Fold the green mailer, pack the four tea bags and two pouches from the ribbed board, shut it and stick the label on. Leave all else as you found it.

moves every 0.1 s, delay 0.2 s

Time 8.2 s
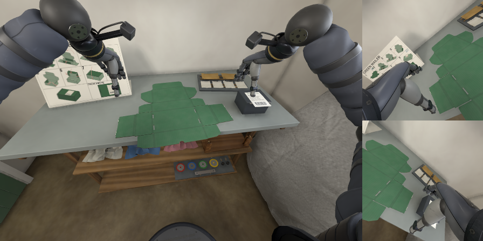C545 R561566358500600500484500599096t515488623i521606624m504606625r487607622l472604602e620561294 L448561353500600500516500401096t515512623i521394624m504394625r487393622l472396602e391546286

hold
R500498500 L500498500
R500493500e500493500 L500493500e500493500
R500486500e500486500 L500486500e500486500
R500480499e500481500 L500480499e500481500
R500475499e499479501 L500475499e501478500
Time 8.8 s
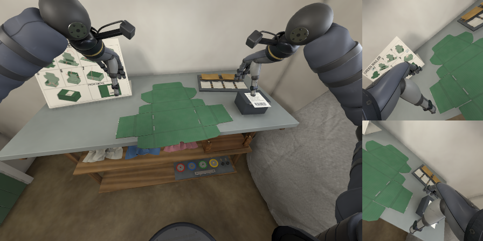C545 R561565358500600500484500599096t515488623i521606624m504606625r487607622l472604602e619561294 L448561353500600500516500401096t515512623i521394624m504394625r487393622l472396602e391546286

R500476500e499480502 L500477500e501479500
R500483500e499484501 L500483500e500484500
R500484500e500484500 L500484500e500484500
R500484500e500483500 L500484500e500484500
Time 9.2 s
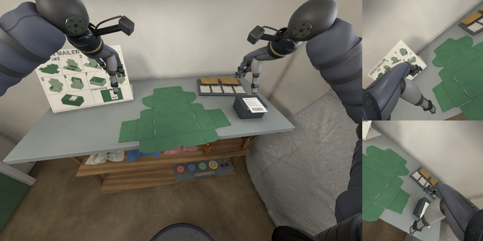C545 R561563358500600500485500599096t515488623i521606624m504606625r487607622l472604602e619560295 L448559353500600500516500401096t515512623i521394624m504394625r487393622l472396602e391545286

R500485500e500485499 L500485500e500485500
R500484500e500484500 L500483500e500484500
R499484500e500484500 L500484500e500484500
R500484500e500484500 L500484500e500484500
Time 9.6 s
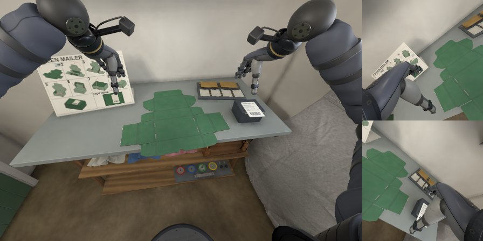C545 R561563358500600500484500599096t515488623i521606624m504606625r487607622l472604602e619560295 L448559353500600500516500401096t515512623i521394624m504394625r487393622l472396602e391545286

R500484500e500484500 L500484500e499484500
R500482500e500481499 L500481499e499481500
R500478499e500478500 L500478499e499478500
R500477499e500477500 L499477500e500477500
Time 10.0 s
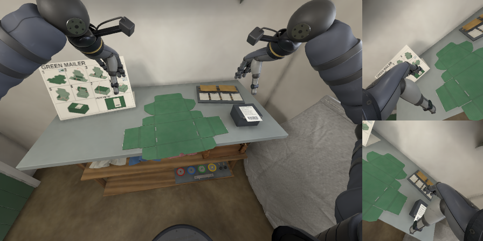C545 R561564358500600500484500599096t515488623i521606624m504606625r487607622l472604602e619561295 L448560353500600500516500401096t515512623i521394624m504394625r487393622l472396602e391545286

R500480500e501478499 L500480500e499479500
R500486500e502481497 L500486500e498483499
R500493500e502489498 L500494500e498491499
hold
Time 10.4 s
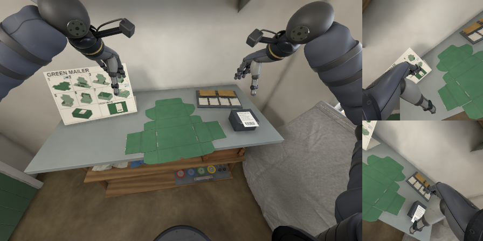C545 R561565358500600500484500599096t515488623i521606624m504606625r487607622l472604602e619561295 L448561353500600500516500401096t515512623i521394624m504394625r487393622l472396602e391546286

hold
hold
hold
hold
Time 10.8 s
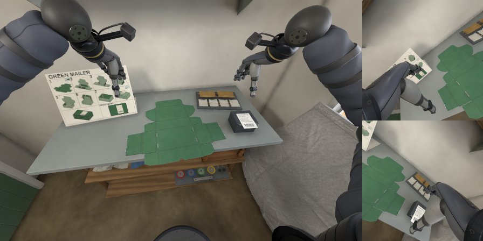C545 R561566358500600500484500599096t515488623i521606624m504606625r487607622l472604602e620561294 L448562353500600500516500401096t515512623i521394624m504394625r487393622l472396602e391546286

B503500505
B512500517
L499500501 B524501534
R496501504 L496502504 B535502549
R494502506 B543502559
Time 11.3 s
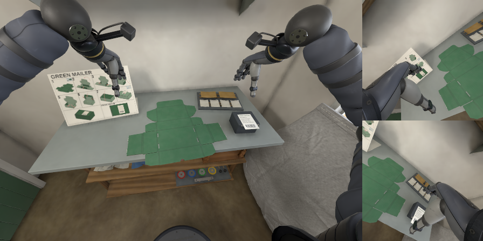C545 R561565358500600501485499599096t515488623i521606624m504606625r487607622l472604602e617561300 L448561353500600500516501401096t515512623i521394624m504394625r488393622l472396602e389546287

B548503564
B549503568
L499498497 B547503566
B543502558
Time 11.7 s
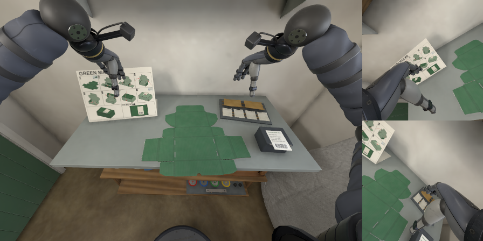C545 R560566358500600500484500599096t515488623i521606624m504606625r487607622l472604602e617561300 L448562353500600500516500401096t515512623i521394624m504394625r487393622l472396602e388546285

L500499498 B535502548
B524501534
B512501518
R504497494 L504497496 B504500500
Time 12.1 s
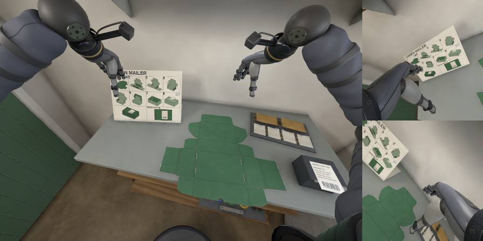C545 R560566358500600499484501599096t515488623i521606624m504606625r487607622l472604602e619561295 L448562352500600500516499401096t515512623i521394624m504394625r487393622l472396602e390546284

B501500485
R503499498 B502500469
R502501502 L502500502 B503500456
R502502503 B504500444
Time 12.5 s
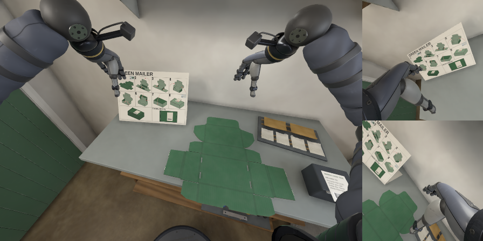C545 R561565358500600500484500599096t515488623i521606624m504606625r487607622l472604602e621561294 L448561353500600500516500401096t515512623i521394624m504394625r487393622l472396602e392546288

R502501500 B505500436
L502499498 B506500430
L502499498 B505500427
B505500427
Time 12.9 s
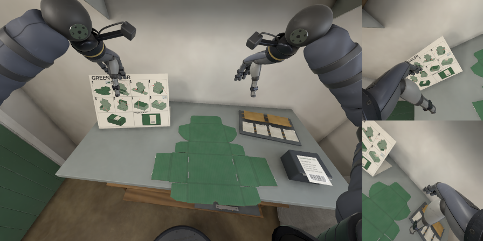C545 R561566358500600500484500599096t515488623i521606624m504606625r487607622l472604602e622561291 L448561353500600500516500401096t515512623i521394624m504394625r487393622l472396602e393546289

B505500431
B505500439
B504500449
B503500461
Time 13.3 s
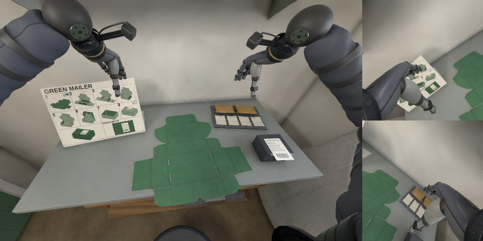C545 R561566358500600500484500599096t515488623i521606624m504606625r487607622l472604602e621561291 L448561353500600500516500401096t515512623i521394624m504394625r487393622l472396602e393546289

L498499499 B502500475
R498499500 B500500491
R497499500 L497500499 B492500502
B477500509
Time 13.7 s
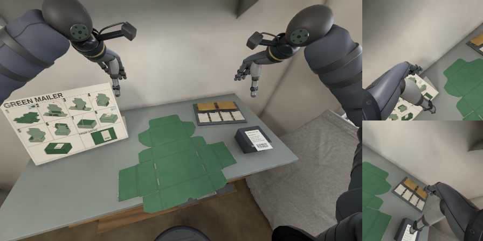C545 R561566358500600500484500599096t515488623i521606624m504606625r487607622l472604602e619561294 L448561353500600500516500401096t515512623i521394624m504394625r487393622l472396602e391546286

B462500514
B451499518
B446499519
B446499517
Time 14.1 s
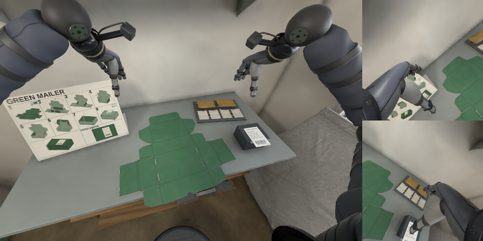C545 R561566357500600499484501599096t515488623i521606624m504606625r487607622l472604602e620561289 L448562352500600499516499401096t515512623i521394624m504394625r487393622l472396602e391546279

B453499514
B465500511
B481500506
hold
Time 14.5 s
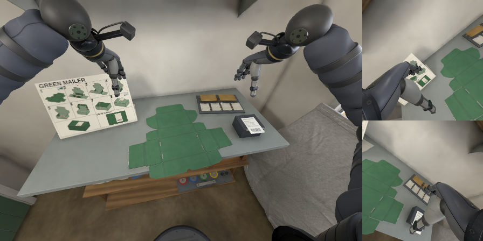C545 R561565358500600501484499599096t515488623i521606624m504606625r487607622l472604602e620561295 L448561353500600500516500401096t515512623i521394624m504394625r487393622l472396602e391546286

hold
hold
hold
hold
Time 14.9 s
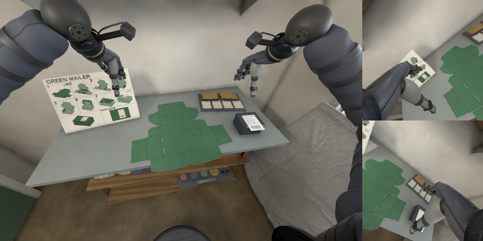C545 R561566358500600500484500599096t515488623i521606624m504606625r487607622l472604602e620561294 L448562353500600500516500401096t515512623i521394624m504394625r487393622l472396602e391546286

hold
hold
hold
hold
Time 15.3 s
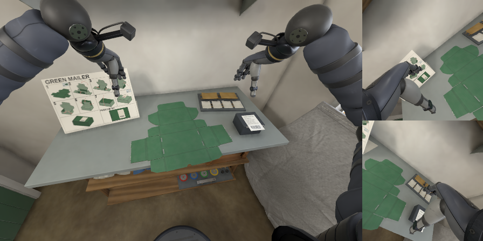C545 R561565358500600500484500599096t515488623i521606624m504606625r487607622l472604602e619561295 L448561353500600500516500401096t515512623i521394624m504394625r487393622l472396602e391546286

Rt517509502i501507497m500503500r500501500
Rt548539497i502520490m500516497r499508497l499502499
Rt559569479i504529482m500529491r498521491l496506496
Rt536587459i505530476m500537482r497525486l492512490
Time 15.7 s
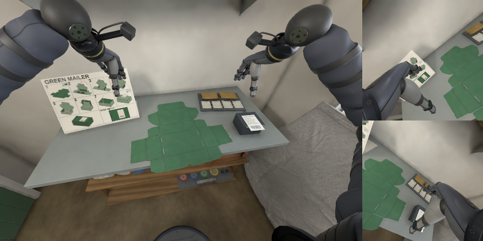C545 R561566358500600500484500599096t526493625i522609623m504609625r487608622l472604602e620561294 L448561353500600500516500401096t515512623i521394624m504394625r487393622l472396602e391546286

Rt497578456m500529481r496526482l491514488
Rt481548471l492513487
Rt482522486m501506493r498510490
Rt490508495
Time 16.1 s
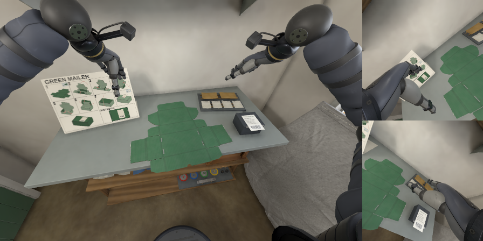C545 R561566358500600500485500599039t572590582i526639602m504649606r484638604l463617593e620561294 L448561353500600500516500401096t515512623i521394624m504394625r487393622l472396602e391546286

R500503499t494504499l499502497 L500503499
R500519495501498500500t497502499r500501499 L503517494498500500500
R501538490501495500500t498501500 L507533487496499499500
R501550486501493501500 L509543483494499499500
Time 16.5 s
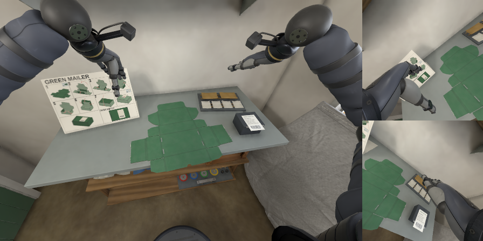C545 R561567358500600500484500599028t557603574i526640601m505653602r482644598l460621588e621562292 L448563352500600500516500401096t515512623i521394624m504394625r487393622l472396602e391548286

R501554485501493501500i500503496 L510548481493499499500
R501556484502493501500t501500500 L510550480493499499500
R500557485502493501500 L510550481494499499500e497520496
R500557485501493500500 L510550481494499498500
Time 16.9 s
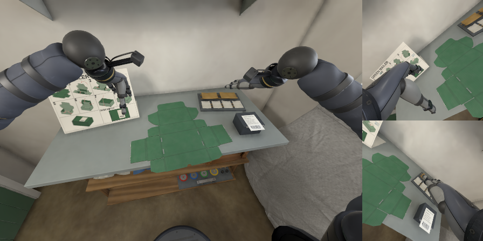C545 R561589352499600502475498597027t556604574i526640601m505653602r482645597l460621588e629567279 L452582344502600491517491402096t515512623i521394624m504394625r487393622l472396602e389558285

R501556485501493500500t497501500 L510550481493499498500
R501556485502493501500 L510551481493499499500
R501556485502493501500 L510551481494499499500
R501556485501494501500t501500500 L509550482494499499500
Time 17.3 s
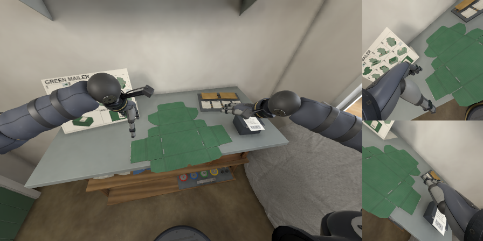C545 R561614346499600504464496593027t556604574i526640601m505653602r482645597l460621588e634566269 L457604336504598481518481404096t515512623i521394624m504394625r487393622l472396602e389568283

R500556488501495501500 L507550485495500499500e501522495
R500551493501497500500 L504547491497500499500e503519496
R500543497t501499500 L502540497
R500525499 L500523499
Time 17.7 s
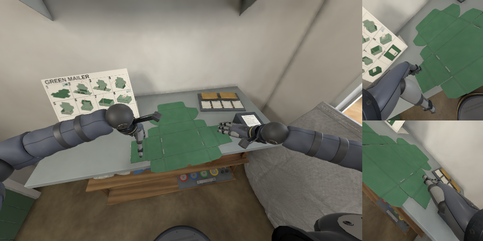C545 R561638340497600506456494590027t556604574i526640601m505653602r482645597l460621588e634571267 L460626328505596473518473406096t515512623i521394624m504394625r487393622l472396602e389578282

Rt500500501
R500499500
L500500499
L500500500
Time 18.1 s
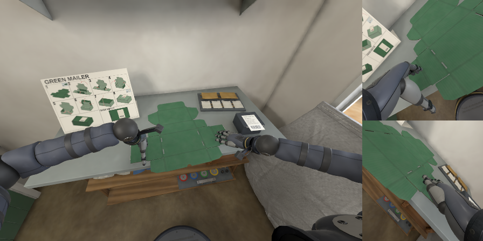C545 R561647339497600506456493590028t556604574i526640601m505653602r482645597l460621588e633573267 L460634328506596473519472406096t515512623i521394624m504394625r487393622l472396602e389580280

R500500500500499500500
R501505499 L501505500
R503514498 L503514498
R503519498 L503519498
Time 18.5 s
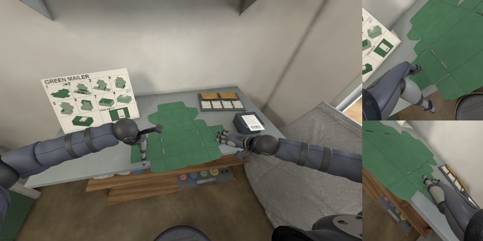C545 R561647339497600506455493589027t556604575i526640601m505653602r482645597l460621588e633574267 L460634328506596473519473406096t515512623i521394624m504394625r487393622l472396602e390581280

R502518499e498504503 L501517499
R500512499 L500512500
hold
R500503499i501503496m500500501
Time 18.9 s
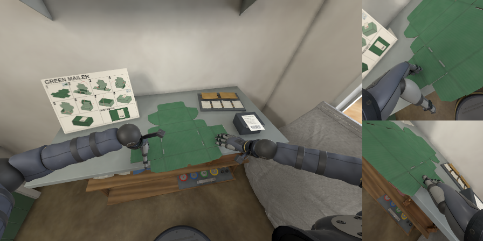C545 R562654339497600506455493589028t556604575i526641601m505653601r482645597l460621588e632575268 L461641327506596473519472406096t515512623i521394624m504394625r487393622l472396602e390584280

Ri501503496m500500501
Ri501503496m500499502
R500502500i501503495 L500502500
R500504500i501503495m500499501 L500503500
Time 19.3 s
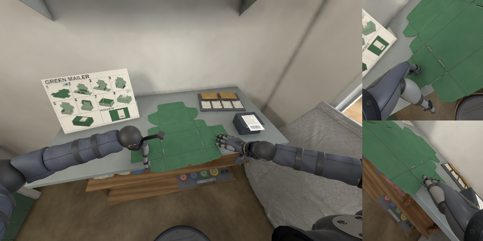C545 R562655339497600507455492589029t556604575i526642599m505655600r482645597l460621588e632576268 L461642327506596474519473406096t515512623i521394624m504394625r487393622l472396602e390584280

Ri501502495 L500504500
Ri501502495
Ri500501497m499497504
Ri500500501m499496505 L500503500498500500500m501498501
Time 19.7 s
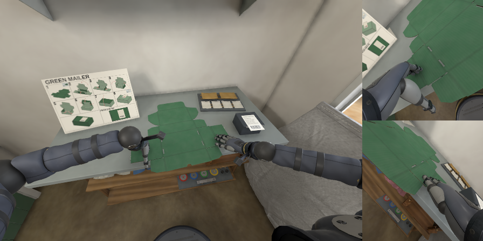C545 R562655339497600508455492589031t556604575i527644596m505656599r482645597l460621588e632576268 L461642328506597474519474405096t515512623i521394624m504395625r487393622l472396602e391585280

Ri499498504
Ri500499503m500495505
R499503496m500495505 L498504496
R496505489498501500500 L495505490m500497500
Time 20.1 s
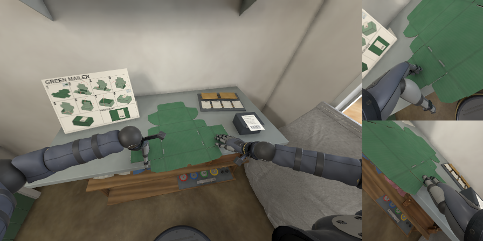C545 R562655339497600508455492589030t556604575i527644597m504655600r482645597l460621588e632576268 L461642328505597474519474405096t515512623i521394624m504395626r487393622l472396602e391585280

R489505481m501494506 L487506483
R481504475i500497503m502494506 L477506478498501500500
R473503473m503495506 L470506477m497503501
R469503474i500498502m503495507 L467506479m497504501e475490472
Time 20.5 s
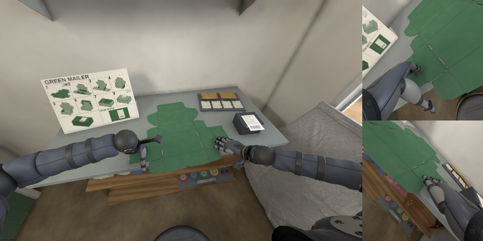C545 R557656333496600508457491590031t556604575i527644597m502655598r482645597l460621588e632577267 L456642322505597476518475405096t515512623i521394624m506389624r487393622l472396602e385584275

R467504476498500499500i500500499m504494507r500499501 L466505481m497505501
R466504479m504493508 L465505483m497505502
R466503480m505492509 L465505484
R466503481 L466505484m497503502
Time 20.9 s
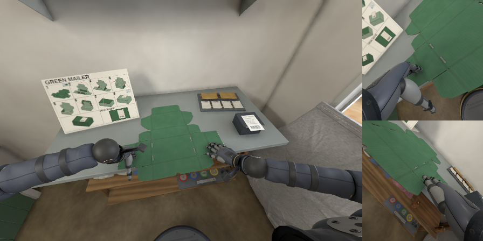C545 R544656324496599509458490590030t556604575i526643596m502655600r482645597l460621588e628586268 L443642315505597476517475405096t515512623i521394624m505393625r487393622l472396602e375580262

R473503485m506492509 L473505487
R485503491497499499500m507492509 L486505493
Rm507492509 L495505497496500500500
Rm507491509
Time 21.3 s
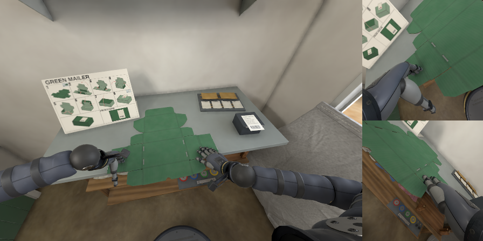C545 R535656319496599509458490590030t556604575i526643596m502654601r482644598l460621588e624595270 L433642311505597476517475405096t515512623i521394624m504395626r487393622l472396602e370577252

hold
R497504496 L496506495m499500500
R494504491m506491509 L494506489
R494504489 L493506488
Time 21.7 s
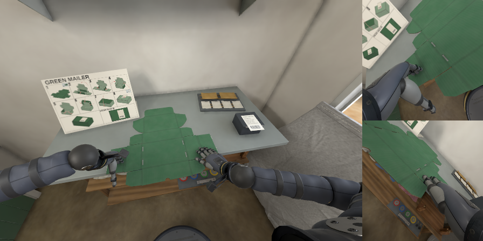C545 R534656318496599509458490590030t556604575i526643596m503654601r482644598l460621587e623595270 L433642310504597475517475405096t515512623i521394624m504394625r487393622l472396602e369576252

Rm506491510 L496505492497499499500
R499504496m506490510 Lm499503502
Lm499504502
Rm505490510
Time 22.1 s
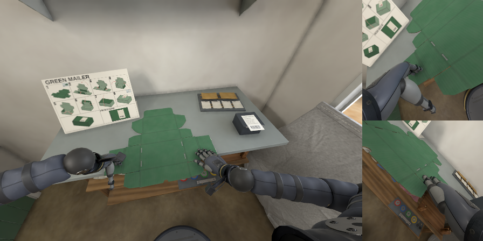C545 R533656316496599509458490590030t556604575i526643596m505654601r482644598l460621587e623596269 L431642308505597475517475405096t515512623i521394624m503391624r487393622l472396602e368576249

R494497498497498499500m505490510 L498496498m500505502
R485484498498497499500 L497478500497499498500
R470482500501496501500m503492508e483515517 L493467511498499492500m501502500
R453492502505494503500m499500500e469530519 L488470524497500484500m501498499
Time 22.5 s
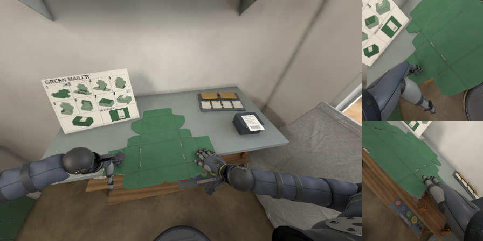C545 R530653315496600509457490590026t556604575i526643596m509647608r482644598l460621587e622597270 L431638307506596474518473405096t515512623i521394624m503396626r487393622l472396602e368574248

R442503503507493504500m496507493e458540517 L484477532497500478500
R438506503507493505500m496508492l500500499e454539513 L483483535498499475500
R438506503508493505500m497506494e453534510 L482487535498499475500
R439506503508494505500e453529508 L483488535498499476500
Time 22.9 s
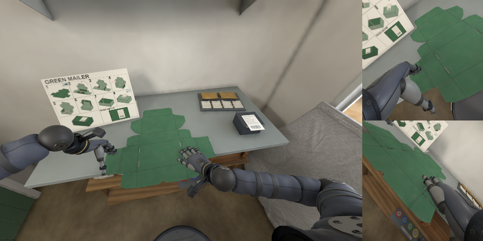C545 R507651317489598517450480584028t556604575i526643596m506651605r482644598l460621588e606612278 L426627319533589470509465407096t515512623i521394624m504394626r488393622l472396602e366569244

R440507503508494505500l500500499e453525506 L484488535499499476500
R441507503508494505500l499503496e454521505 L484489535499499476500
R450509502508494505500 L484490533498499476500
R466513502506496505500 L485491531498498476500
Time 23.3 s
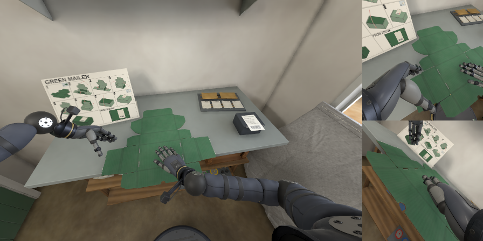C545 R480654318480594527444467576029t556604575i526643596m505654602r482644598l461619590e585623281 L420621335563571468497462408096t515512623i521394624m504394625r487393622l472396602e368573250

R483519502505498505500l500503496 L489494527498496477500
R494523502505500504500 L493499521496494478500
R499519503507500504500 L496503516495491479500
R500511504512500504500e501506486 L498505512494490479500
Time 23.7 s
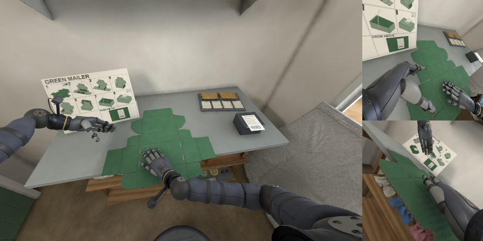C545 R470662320473590534443457570029t556604575i526643596m505654602r482644598l461620589e578628277 L416618346585543470488461409096t515512623i521394624m504394625r487393622l472396602e374580259

R500505506516500503500 L499507508493489480500
R499504506518500503500r500501500 L501508507493488480500
R499503507518500504500 L502509506493488480500
R499503507518500504500t501500500 L503510506493489480500e511526493
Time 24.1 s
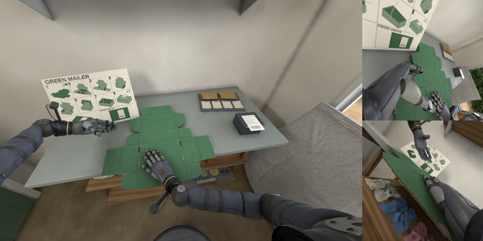C545 R469664323469579552446440559029t555604574i527643596m505654602r482645597l461621588e577631271 L416619351598513482490456411096t515512623i521394624m504394625r487393622l472396602e378588260

R500502508519500503500r500501499l499503496 L502509505493489482500e511528491
R500502508518501503500r500501498 L503508504494490484500e510525490
R500501506513501502500 L502505503496493488500e508517493
R500501504506500501500t501499500l499502496 L501503502498497494500
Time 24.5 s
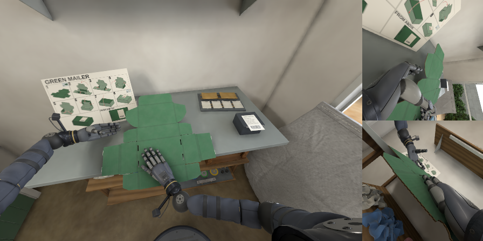C545 R469663327465561571450424541029t556604574i527643596m505654602r482646597l461622587e575633267 L417622354599484499491450414096t515512623i521394624m504394625r487393622l472396602e382599257

R501501503502500500500r500501498l500500499
Rr500501499l500499500
Rt501500501r500501498l500502498
Rr500502497l499503496
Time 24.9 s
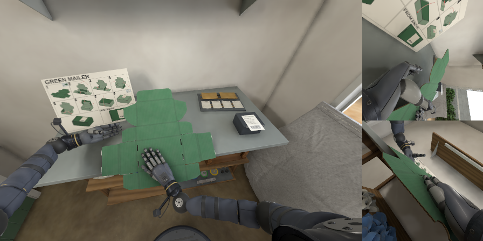C545 R468663327464557574450421536029t555604574i527643596m505654602r483644599l461620588e574633268 L417622355598479502490449415096t515512623i521394624m504394625r487393622l472396602e383601257

Rr500502497 L504502502498500497500
R501502502t501499501r500501498l500500499 L511505506496500493500e512512505
Rt502499501l500499500 L520506509495503491500e520516513
Rr500502497l500499500 L528505510496508492500e526512524
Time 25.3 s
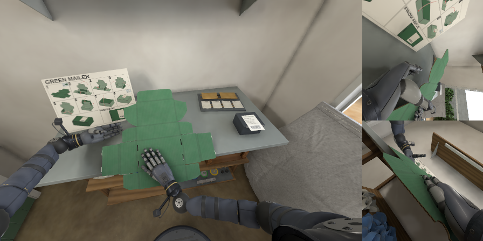C545 R468663327464557574450421536029t555604574i527643596m505654602r483643600l460621588e575633268 L419623356597475502488447416096t515512623i521394624m504394625r487393622l472396602e386603258

Rl499503496 L532503511498512495500e528504533
Rl499504495 L532502510499513497500e526498536
R502502502497501499500l499504494 L530501510500513498500
R502502499491501498500r500502497 L529501510500512499500
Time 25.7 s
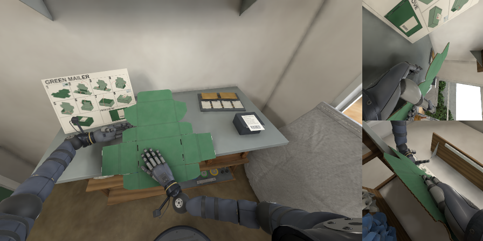C545 R468663327464557574450421536030t557603574i527643596m505654602r483643600l460621588e574633268 L432624359593466489470445422096t515512623i521394624m504394625r487393622l472396602e397606270

R503502497486500497500l501500500 L523500508500509499500
R503502496483500497500r499502496l500499500e506498502
R503501496482501496500l500499500 L502500501
R502501495482501496500t499500500r499502496l499502498
